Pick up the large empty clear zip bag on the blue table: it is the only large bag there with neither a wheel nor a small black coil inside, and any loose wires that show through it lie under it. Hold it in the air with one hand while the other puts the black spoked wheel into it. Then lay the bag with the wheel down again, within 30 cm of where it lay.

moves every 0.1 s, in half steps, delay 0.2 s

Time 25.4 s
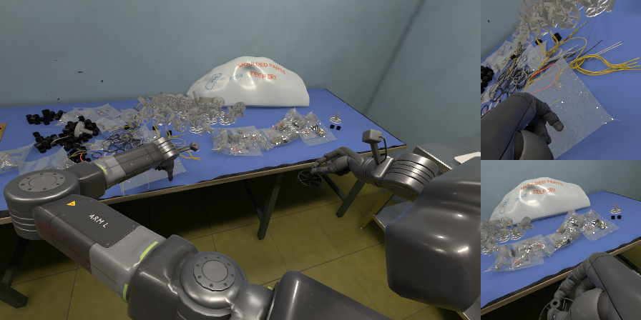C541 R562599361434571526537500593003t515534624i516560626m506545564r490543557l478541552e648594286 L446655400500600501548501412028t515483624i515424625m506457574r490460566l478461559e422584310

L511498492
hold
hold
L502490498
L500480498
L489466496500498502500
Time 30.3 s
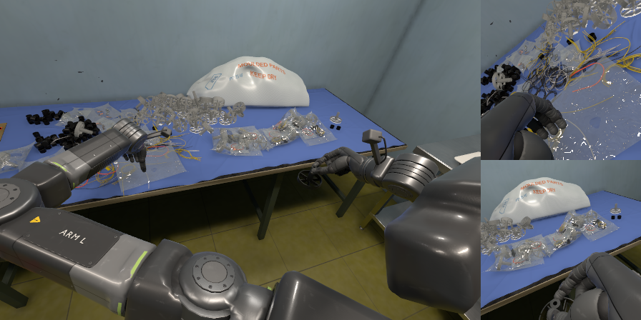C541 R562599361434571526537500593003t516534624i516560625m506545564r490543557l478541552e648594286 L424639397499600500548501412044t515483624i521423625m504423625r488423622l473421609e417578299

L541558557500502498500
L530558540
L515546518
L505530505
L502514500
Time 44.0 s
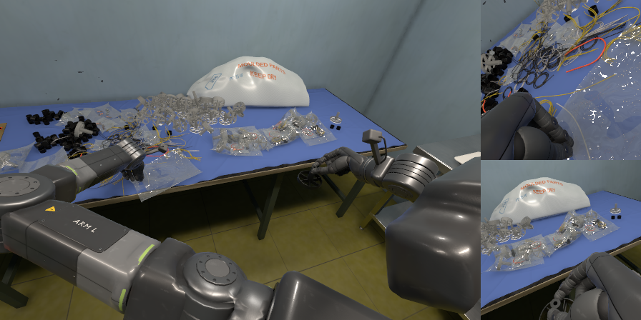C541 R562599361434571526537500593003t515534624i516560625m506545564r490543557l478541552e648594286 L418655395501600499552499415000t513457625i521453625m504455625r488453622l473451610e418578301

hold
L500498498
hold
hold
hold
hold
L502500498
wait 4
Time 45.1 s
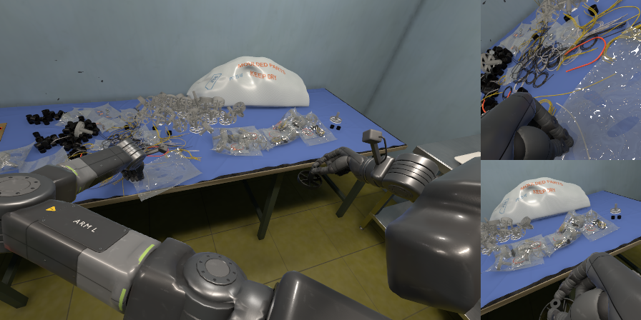C541 R562599361434571526537500593003t515534624i516560625m506545564r490543557l478541552e648594286 L418655395500600499552499415000t513453624i521452625m503454625r488453622l473451610e418578301

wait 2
L500494498
L500490498
L500482498
L502474498
L501462496
L502454498
L500450498t503504500i500498500m501495500r500496500l500496500
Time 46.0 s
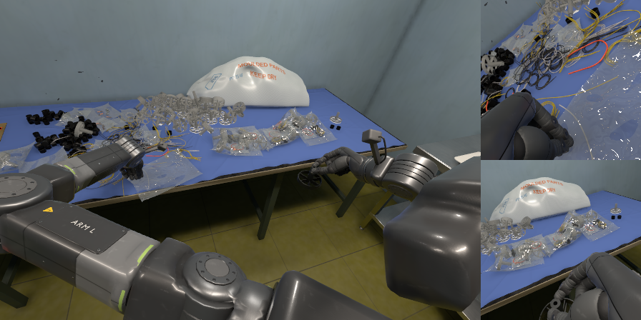C541 R562599361434571526537500593003t515534624i516560625m506545564r490543557l478541552e648594286 L418651395500600499552499415000t512453624i521452625m503454625r488453622l473451610e418577300

L502454500
L502460498t502503500
L502468498t503479491i498513495m501504498
L500480498i498512495
Lt502489496i499506498m500503499
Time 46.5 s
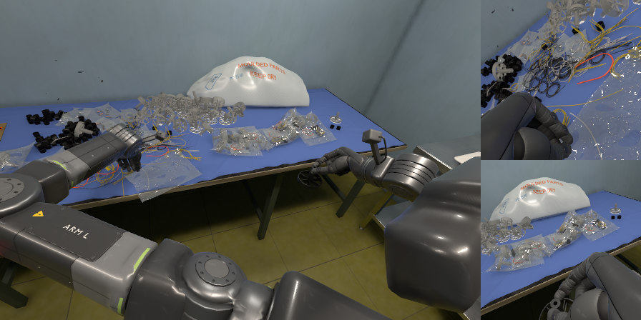C541 R562599361434571526537500593003t515534624i516560625m506545564r490543557l478541552e648594286 L418641395500600499552499415000t514456624i522449625m504450625r488449622l473447610e417575298

Lt501501499i500501499m500501500
Lm500501500
Lt501499499
L501496496t501497499i500502500
hold
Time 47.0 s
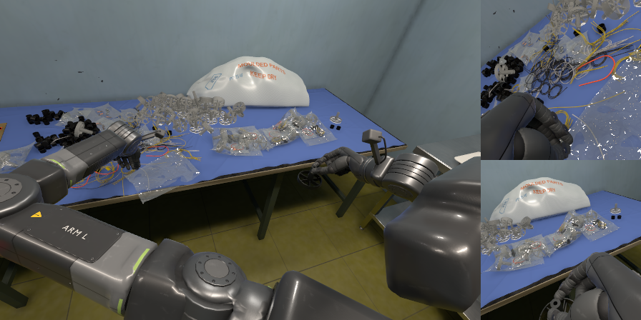C541 R562599361434571526537500593003t515534624i516560625m506545564r490543557l478541552e648594286 L418641395500600499552499415000t514457623i522449625m503450625r488449622l473447610e417575298

Lr500499500
Lt500505501i500495501m500494501r500493500l499494500
Lt500518501i501484501m500481502r499483501l497484501
Lt500526500i501478500m499476500r500481500l500477500
Li499480499m501482499r500482499
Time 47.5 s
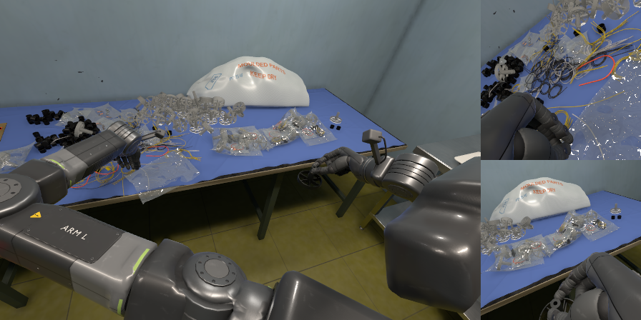C541 R562599361434571526537500593003t515534624i516560625m506545564r490543557l478541552e648594286 L418640395500600499552499415006t514463624i522443627m503442626r487441622l471440610e417575297

Lt501511500m501490499r501491499l502490499
Lr500494500
Lm500499500r500498500
Lt501499501i500501500
Lt500499500
hold
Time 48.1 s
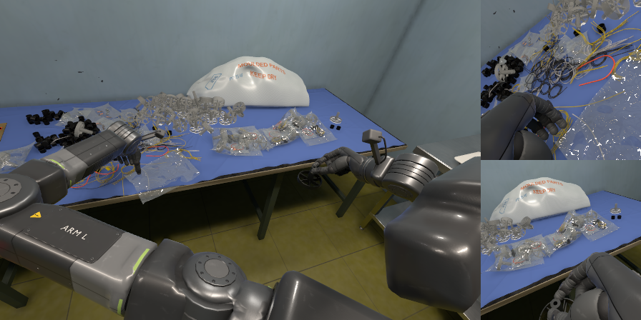C541 R562599361434571526537500593003t515534624i516560625m506545564r490543557l478541552e648594286 L418640395500600499552499415044t515483625i521424626m504424625r487423622l473422610e417575297

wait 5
L502500498
L507514491
L512532484502500502500
L515552480
L515560480504500501500
L512550486
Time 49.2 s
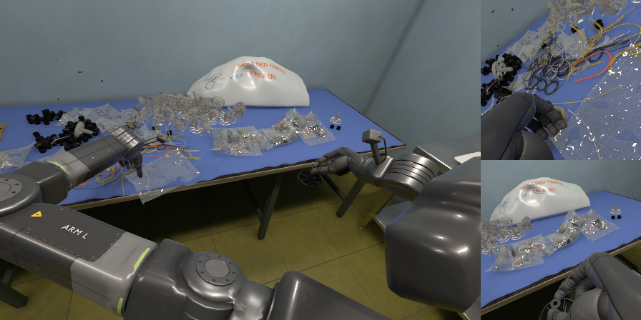C541 R562599361434571526537500593003t515534624i516560625m506545564r490543557l478541552e648594286 L420648393500600500553500415044t515483624i521424626m504424625r487423622l473422610e417575297

L505530493
L502510498
hold
hold
hold
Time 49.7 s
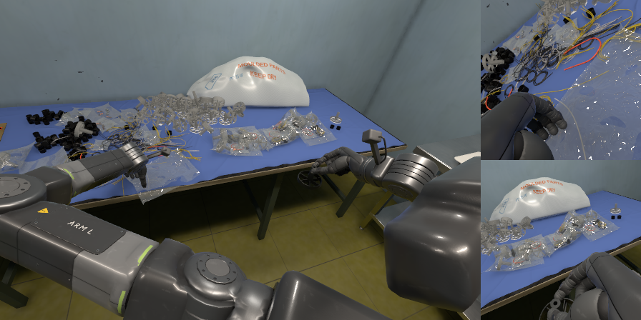C541 R562599361434571526537500593003t515534624i516560625m506545564r490543557l478541552e648594286 L421654392500600501552501415044t515483624i521424626m504424625r487423622l473422610e418575298

hold
L500498498
L500500498
hold
L502500498
L502500498
L502500498
L502500498
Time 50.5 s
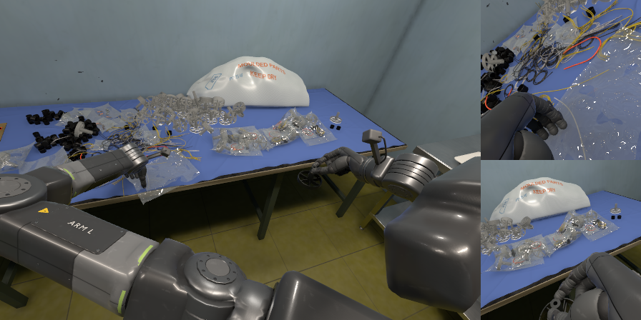C541 R562599361434571526537500593003t515534624i516560625m506545564r490543557l478541552e648594286 L421655392500600501553501415044t515483624i521424626m504424625r487423622l473422610e418576298

hold
hold
hold
hold
Lt501501501
Lt501501500i499500499
Lt501501500
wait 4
L502500498498500500500
hold
hold
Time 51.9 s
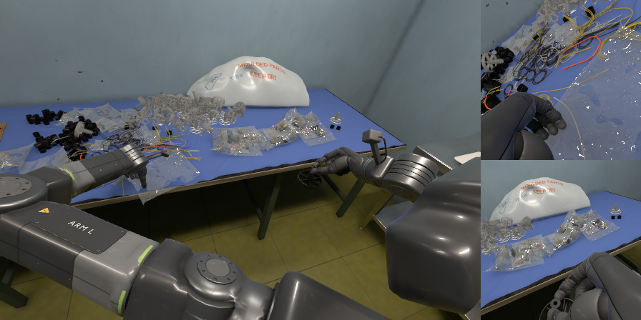C541 R562599361434571526537500593003t515534624i516560625m506545564r490543557l478541552e648594286 L421655392500600501553501415044t515482624i520424625m504424625r487423622l473422610e418576299

hold
hold
hold
Lt501501501
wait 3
Lt501502500
hold
L500500498500500500500
hold
L502500498t501502500
Li501500501
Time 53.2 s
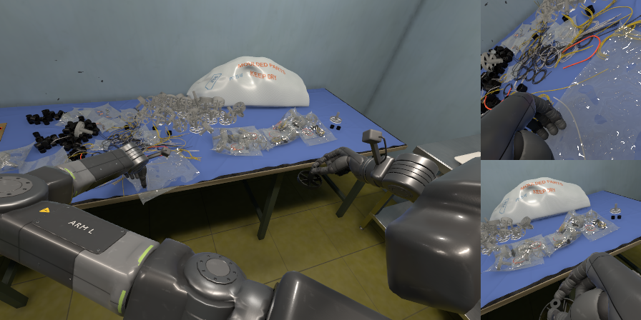C541 R562599361434571526537500593003t515534624i516560625m506545564r490543557l478541552e648594286 L421655392500600500552500415044t515483625i520424625m504424625r487423622l473422610e418576299

hold
L502502498
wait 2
L502500498t500506500i500494500m500494500r500494500l500494500
L500500500t500513499i500486499m500486499r500489500l500489499
L498500502t501520499i500478499m500479499r500485500l500486498
L497500505t501522498i499477498m501478499r500486500l500488497
L499500504t500517498i499483498m501483499
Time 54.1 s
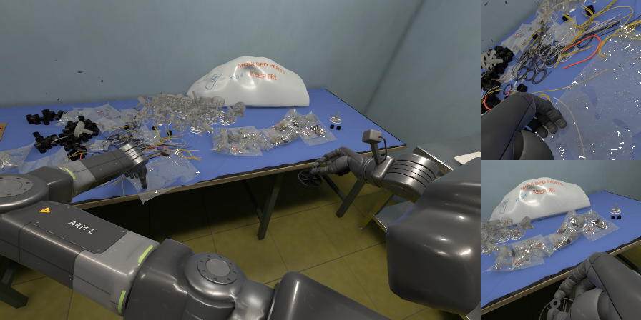C541 R562599361434571526537500593003t515534624i516560625m506545564r490543557l478541552e648594286 L421655392500600500553500415062t515492624i521415625m504414625r487415622l472413609e418576299

L499500504t499504500i500498500m500489499l500497499
L497498505t499493502i500505502m500497500r500501500l500501500
L497498505t500482503i500511503m500507502r500503500l500502501
L497500505t501471502i500515502m500513502
L497500505t502461498i500520501m500515501
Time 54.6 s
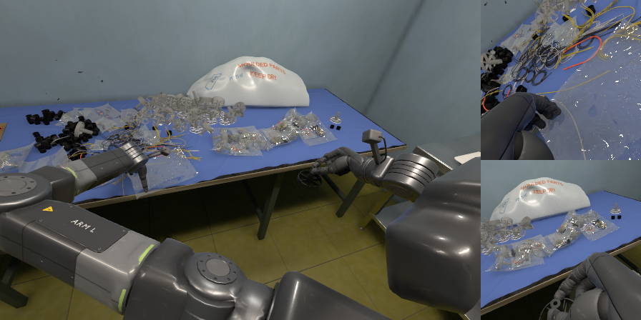C541 R562599361434571526537500593003t515534624i516560625m506545564r490543557l478541552e648594286 L420655393500600500552500415093t515506624i521400625m505395624r487405622l473406607e418577300

L497502505t502467496i500516500
L497504505500500500500t501480495i500511498m500509499r500505500l500504501
L498502502i500513498m500514499r500511500l500510502
L498502502t499502500m500513499r500515500l500514501
Lt499506502i500506500r500516500l500515500
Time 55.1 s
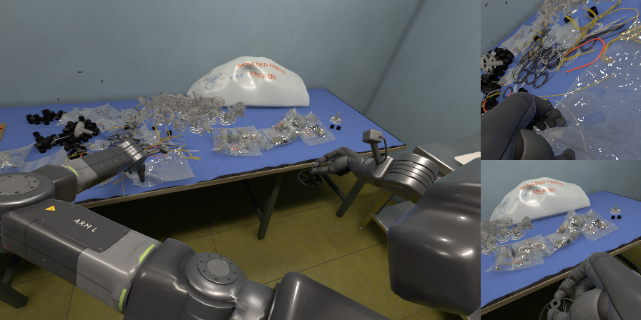C541 R562599361434571526537500593003t515534624i516560625m506545564r490543557l478541552e648594286 L419655395500600501553501415033t516465622i521421626m505414625r487410622l473409608e418577301

L500500500i500503500m499504500r500513500l500511500
Lt500504502m499503501r500508500l500507500
L502500498t500503501r500505500l500504500
Ll500503500
Lm500502500r500503500l500503500
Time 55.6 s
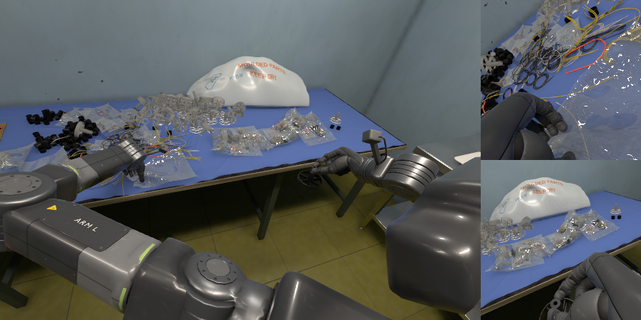C541 R562599361434571526537500593003t515534624i516560625m506545564r490543557l478541552e648594286 L418655396500600500553501415029t515472624i521429625m504427625r487431622l472429609e419578302

Lt500501500
Lt500501500
Lt500502500
hold
hold
hold
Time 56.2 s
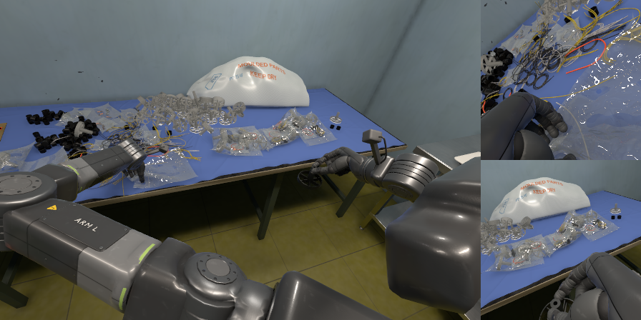C541 R562599361434571526537500593003t515534624i516560625m506545564r490543557l478541552e648594286 L418655396500600500553500415030t515474624i521429625m504428625r487434622l472431609e419578302

hold
hold
Rt500506498i501493498
Lt500501500i500500501m500499500
Lt500510502i500492502m500492502r500490502l499491501
Lt500525502i500479502m500478502r500473502l499477499
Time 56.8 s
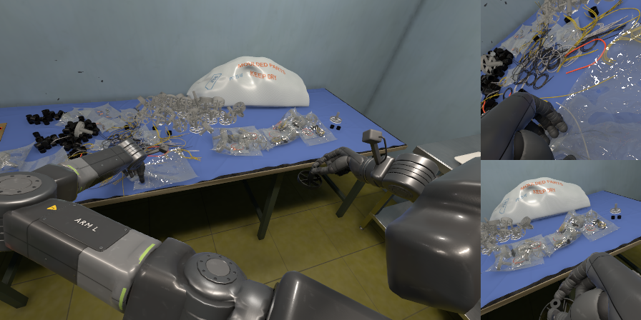C541 R562599361434571526537500593003t515534624i516560625m506545564r490543557l478541552e648594286 L418655396500600500553500415031t515475624i521429625m504428625r487434622l472432609e419578302

Lt500531500i500468499m500474502r500467500l498472496
Lt500527497i500473497m500472498r501478499l500480494
Li500484496m500476497r500485497l502488494
Lt500506498i500495498m501481496l502493496
Li500498499m501489497
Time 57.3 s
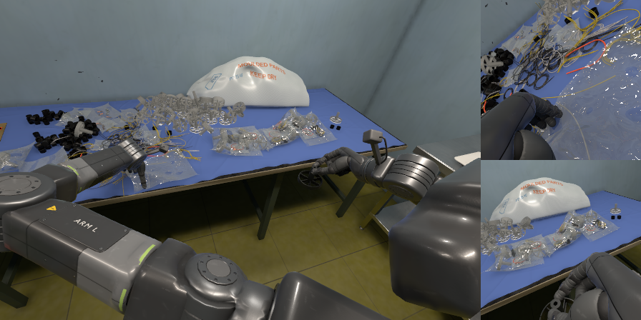C541 R562599361434571526537500593003t515534624i516560625m506545564r490543557l478541552e648594286 L418655396500600501552501415096t515509624i521397625m504399626r488400623l471402606e419578302

hold
Lm500505501r500499500
Lm499508502l499498499
Li501497499m499508502
hold
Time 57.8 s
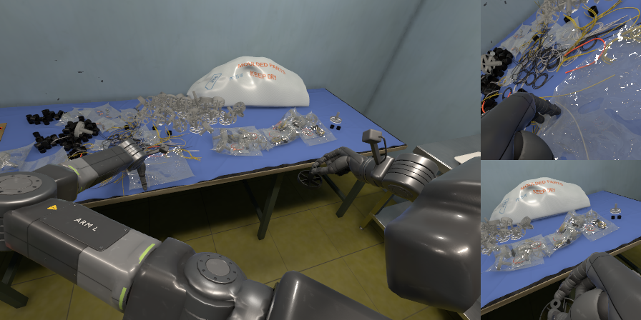C541 R562599361434571526537500593003t515534624i516560625m506545564r490543557l478541552e648594286 L418655396500600500552500415096t515512623i520397625m505388624r487393621l473397603e419578302

Li501496498m500503501
Li500497499m500503501
Li500498499m500503501
Rt502507499 Lm500504501
hold
hold
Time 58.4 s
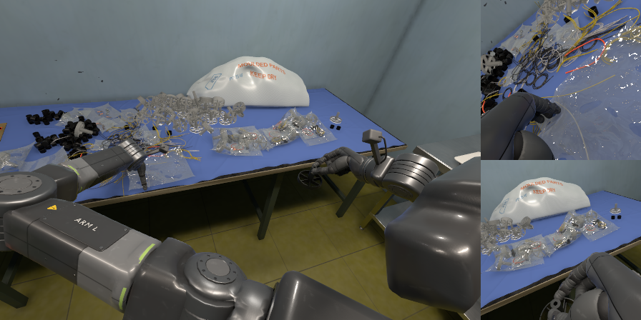C541 R562599361434571526537500593003t515534624i516560625m506545564r490543557l478541552e648594286 L418655396500600500552500415096t515512623i521394624m504392625r487393621l472395602e419578302

hold
hold
hold
Lm500504501
L502492498
L502486498
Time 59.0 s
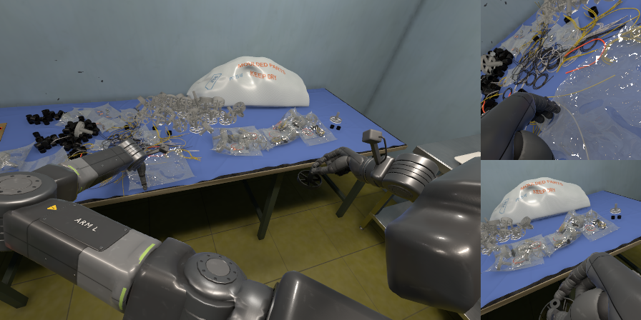C541 R562599361434571526537500593003t516534625i516560625m506545564r490543557l478541552e648594286 L418655396500600500552501415096t515512623i521394624m504393625r487393621l472395602e419578302

L502472498m501502501
L500460498m500498499
L500450498m500497499
L502446498
L502446498
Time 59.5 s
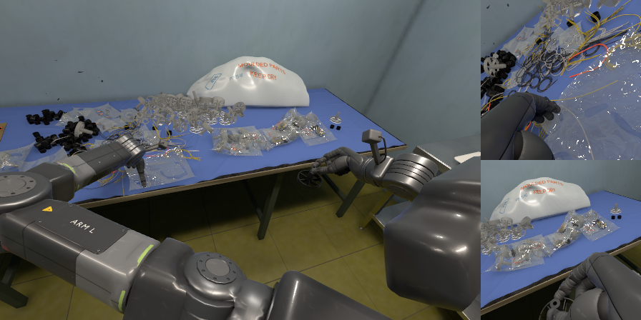C541 R562599361434571526537500593003t516534625i516560625m506545564r490543557l478541552e648594286 L418649396500600500552500415096t515512623i521394624m504395625r487393621l472395602e418576300

L502454498
L502472498
hold
L500496498
hold
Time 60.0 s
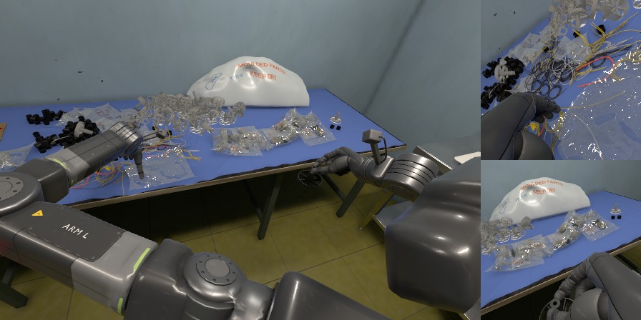C541 R562599361434571526537500593003t516534625i516560625m506545564r490543557l478541552e648594286 L418641396500600500552500415096t515513623i521394624m504394625r487393621l472395602e418575298

hold
hold
hold
hold
Rt500507498
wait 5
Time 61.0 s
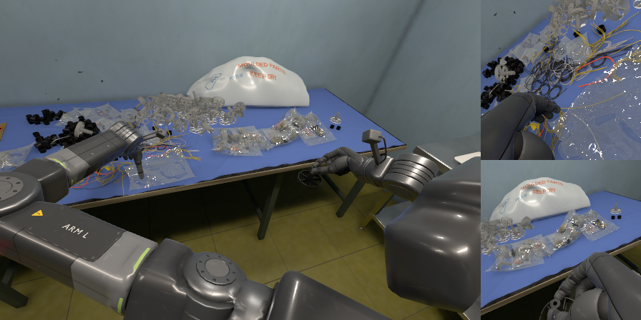C541 R562599361434571526537500593003t515534625i516560625m506545564r490543557l478541552e648594286 L418641396500600500552500415096t515513623i521394624m504394625r487393621l472395602e418575298

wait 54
Rt502508497i501494498
hold
hold
Rt501506498
hold
hold
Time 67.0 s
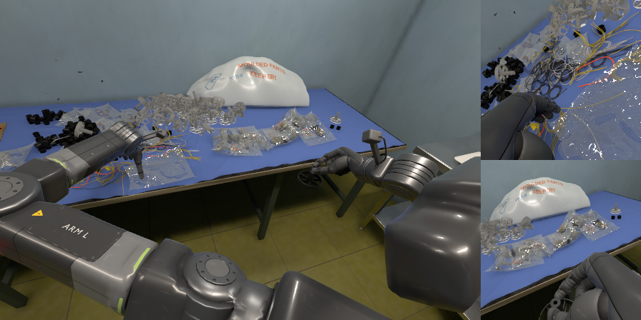C541 R562599361434571526537500593003t516535624i516560625m506545564r490543557l478541552e648594286 L418641396500600500552500415096t515513623i521394624m504394625r487393621l472395602e418575298

L499496496500494498500t500490502i500510502m500505500r500505500l500503502
L497496496500488498500t500484502i500515502m500510500r500511500l500507504
L494498499499478496500t500484501i500515501m500512500r500512500l501509505
L490500499497468494500t500489500i500511500m500512500r500512500l501510504
L488500498497458490500t500490500i500511500m500512500r500512500l501509503
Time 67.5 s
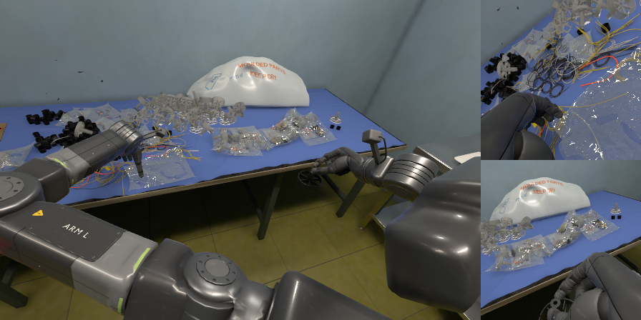C541 R562599361434571526537500593003t516534624i516560625m506545564r490543557l478541552e648594286 L417641396502600500561499421073t515496625i521410626m504405625r487405621l472404607e418575299

L486500498497450490500t500487500i500511500m500512500r500512500l500508502
L484500498497446490500i500510500m500512500r500512500l500511501
L483500496495446491500t500497500i500505500m500505500r500505500l500506500
L483500496496446488500t500498500i500502500m500505500r500505500l500505500
L483500496497448490500i500503500m500501500l500504500
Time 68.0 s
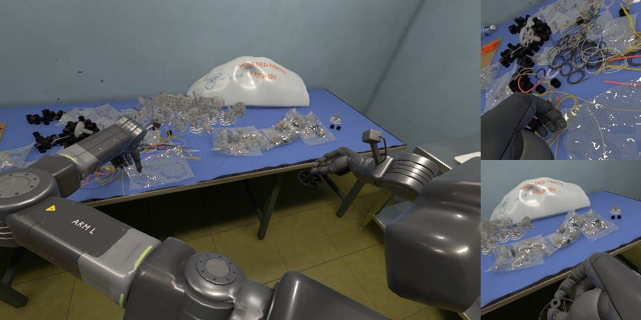C541 R562599361434571526537500593003t516534624i516560625m506545564r490543557l478541552e648594286 L414641396510599499586491450045t515483625i521424626m504421625r488421622l473418609e420579305

L484500498497448490500t501488498i500507499m500503500
L484500498495448491500t500498500i500501500m500501500
L483500496494446489500t500502500i500497500m500502500
L485500496497446490500m500501500
L485504496497450490500
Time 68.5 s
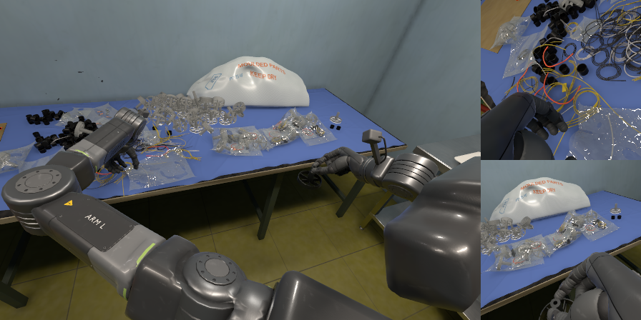C541 R562599361434571526537500593003t516534624i516560625m506545564r490543557l478541552e648594286 L410642396519598502598481493039t515479624i521427625m504424625r488424622l473422609e423584313

Rt500507498i501493498 L487508496497454492500
L489514496497464492500
L493518497497474496500
L495518497500486498500
L500516498500494500500
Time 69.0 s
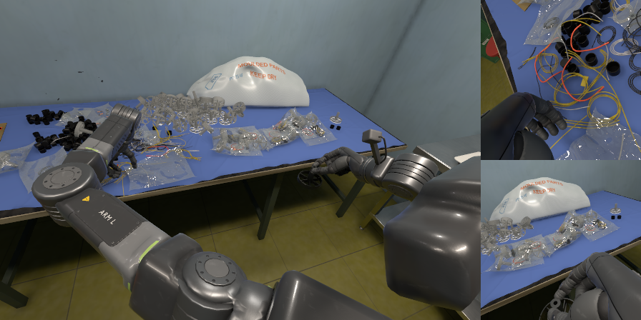C541 R562599361434571526537500593003t515534624i516560625m506545564r490543557l478541552e648594286 L407645395525597508593474528042t515481624i521425625m504425625r488424622l473422609e427589319

L499508496500498500500
hold
hold
hold
Lt497517500i500507501m499507502r499509501l499513500
Lt496519501i501515497m500514495r499514497l499514500
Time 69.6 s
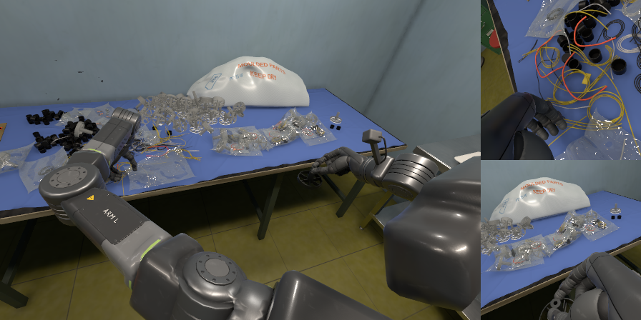C541 R562599361434571526537500593003t515534624i516560625m506545564r490543557l478541552e648594286 L407648395525597508592474531042t515481624i521425625m504425625r488424622l473422609e427589320

Lt497519500i501515497m500514495r500514496l500513499
Lt497516498i500514496m501514494r501514495l503512497
Lt498515496i499514494m501513493r501513494l504512497
L500496498i499513494m501512493r502512493l504511496
Li499513493m500512492r502512493l504511495
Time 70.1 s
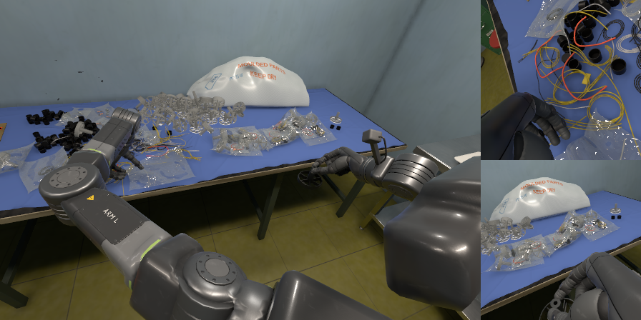C541 R562599361434571526537500593003t515534624i516560625m506545564r490543557l478541552e648594286 L407648395525597508592474530049t510510623i521447621m505446618r487446616l474444607e427589320

Li499511492m500511491r502511492l504510494
Li499508494m500510491r501510491l504510494
Li499504496m500509490r501510491l504509493
Lm501506492r501509490l504509492
Lm500503493r501508490l504508492
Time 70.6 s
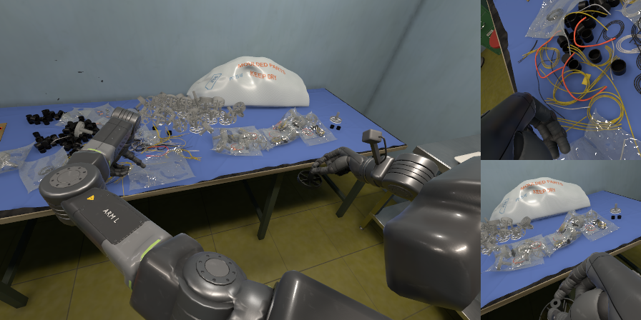C541 R562599361434571526537500593003t515534624i516560625m506545564r490543557l478541552e648594286 L407648395525597508592474530036t510515621i520463610m505465602r490466601l480463596e427589320

Lm500501495r501506491l504507491
L499500496500498500500m500500495r501503493l504505492
L495504491500494500500m500500495r500501495l504503493
L488512486502488500500r500500496l503502494
L481520481502480498500m500500498r499499496l503501494
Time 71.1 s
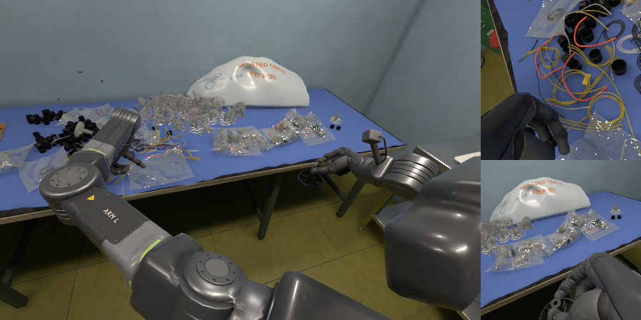C541 R562599361434571526537500593003t515534624i516560625m506545564r490543557l478541552e648594286 L407648395525597508591474532035t510515621i519463609m505467593r492473588l482471586e427589320

L479528481502480498500r499499496l503501495
L486528484502484498500r499499496l503501495
L492526489500490500500r500498496l503500495
L499522494r500498496l503500495
L504518497r500498496l503499496
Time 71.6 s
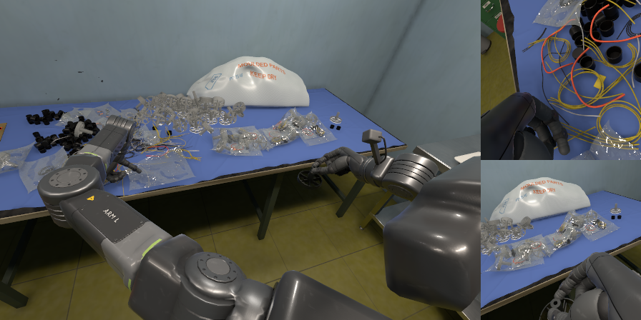C541 R562599361434571526537500593003t515534624i516560625m506545564r490543557l478541552e648594286 L402656392524596513585473544036t509516621i519463609m505467591r492472579l482473578e427590319

L504510497r499498496l502499496
L504504497r499498496l502499496
Ll502499496
Ll501499496
Ll501499496
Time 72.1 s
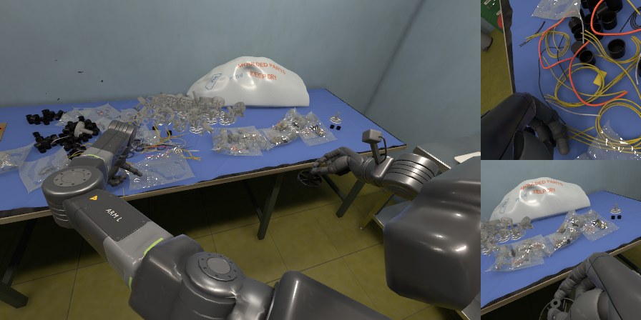C541 R562599361434571526537500593003t515534624i516560625m506545564r490543557l478541552e648594286 L403658392524596512585473544036t509516621i519463609m505467591r491469573l482472571e427591320

Ll501499496
Lm500496508l501499496
Ll501498496
Lm500497507l501498496
Lm500499505l501498497
Lm500499505l500498497
Lm500499505l500498497
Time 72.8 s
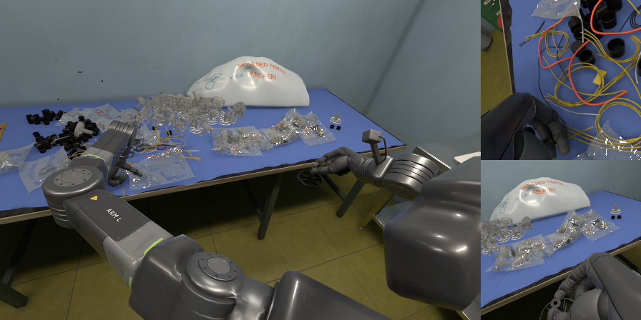C541 R562599361434571526537500593003t515534624i516560625m506545564r490543557l478541552e648594286 L403658392524596512586473544037t509516621i519463609m505463600r491469573l482470563e427591320

Lm500499504l500498497
Ll499498497
Ll499498497
Ll499498497
Ll499498498
Ll499498498
Ll499498498
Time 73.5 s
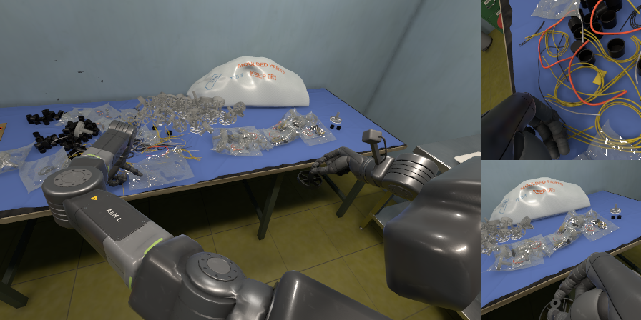C541 R562599361434571526537500593003t515534624i516560625m506545564r490543557l478541552e648594286 L403658392524596512586473544038t509515621i519463609m505462607r491469573l479463555e427591320

hold
L501498496502498498500
L501498494503492495500
L503500492503488495500
L503500492503488493500
L505502491503488493500
L505502491505488493500m500499501
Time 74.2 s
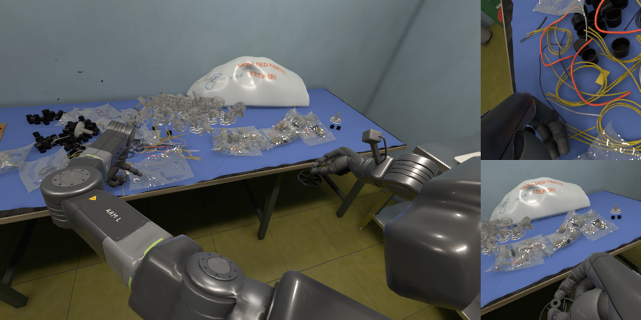C541 R562599361434571526537500593003t515534624i516560625m506545564r490543557l478541552e648594286 L404659391526595516582469549038t509515621i519463609m505462607r491469573l479462554e427590319

L505502493503490495500m500498502
Lm500496504
Lm499495505
Lm499493506
L502500498m500492507
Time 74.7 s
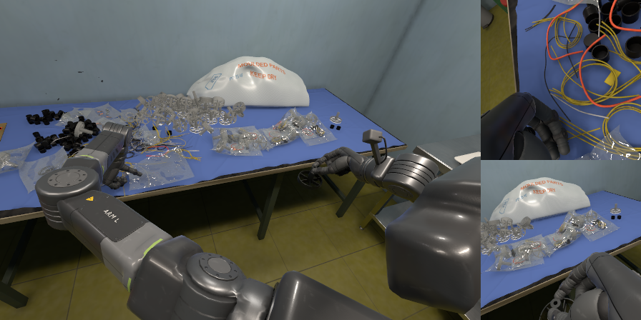C541 R562599361434571526537500593003t515534624i516560625m506545564r490543557l478541552e648594286 L404659390528594520577466553038t510516621i519463609m506463606r491469573l479462554e426590318

Lm501492507
L502502500498504502500
L502500502497506505500m500493505
L503498506495508507500m500494503
L501496506495510509500m500495502
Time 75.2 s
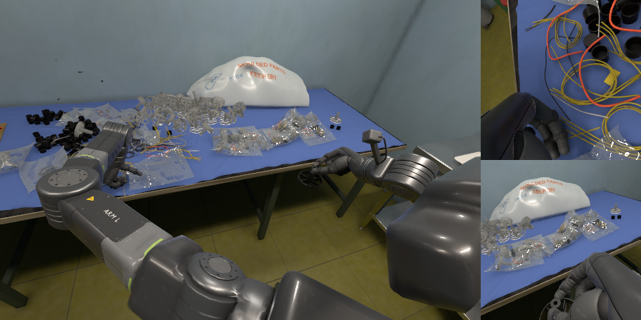C541 R562599361434571526537500593003t515534624i516560625m506545564r490543557l478541552e648594286 L404659391528594519578467553038t510515621i519463609m505461609r491469573l479462554e427590319

L501496508497510508500m500498500
L501496506497510507500m501502498
L503496504499506504500m501506495
Lm501506496
Lm500502499
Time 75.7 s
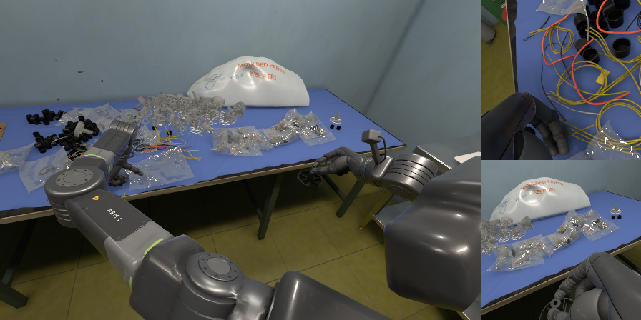C541 R562599361434571526537500593003t515534624i516560625m506545564r490543557l478541552e648594286 L404658392524596513584473548039t509515621i519463609m505459608r491469573l479462554e428592321

Lm499499501
Lm499498502
Li501498504m499495507
hold
Li501497504m499496506
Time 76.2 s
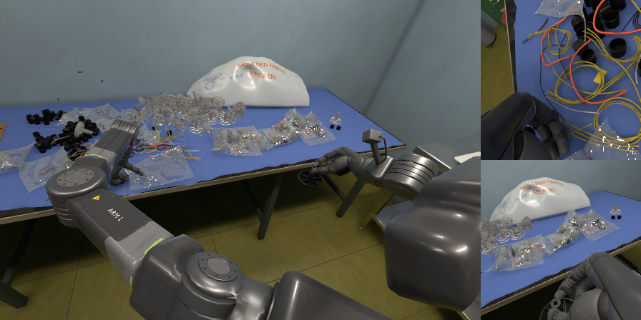C541 R562599361434571526537500593003t515534624i516560625m506545564r490543557l478541552e648594286 L404658392523596513584474547038t510515621i519463610m505461607r491469573l479462554e428592321

Rt501506499i501492498 Li501498503m499497504
Lm499495505
Li500499501m499494506
Lm500493506
Lm500492505
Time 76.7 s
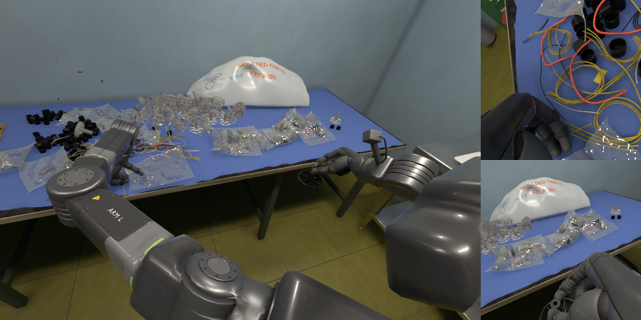C541 R562599361434571526537500593003t515534624i516559625m506545564r490543557l478541552e648594286 L404658392523596513584474547042t509515621i521459616m505457615r491469573l479462554e428591321

Lm501492504
Lm501493502
Lm501494501
Lm500496500
Lm499498501
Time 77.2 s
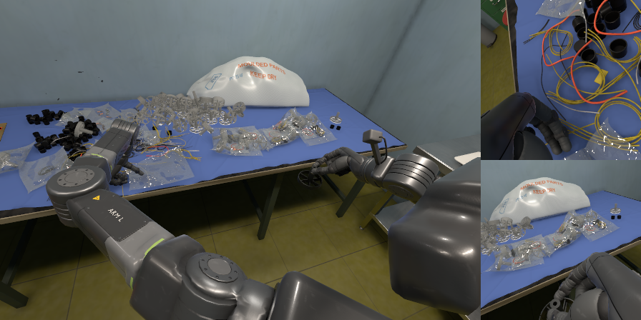C541 R562599361434571526537500593003t515534624i516559625m506545564r490543557l478541552e648594286 L404658392523596513584474548044t509515621i520459616m505454617r491469573l479462554e428592321

Lm499500502
L502498498m499501503
L503496495m500501502
L507498491500496500500m500500502
L510498486500492500500
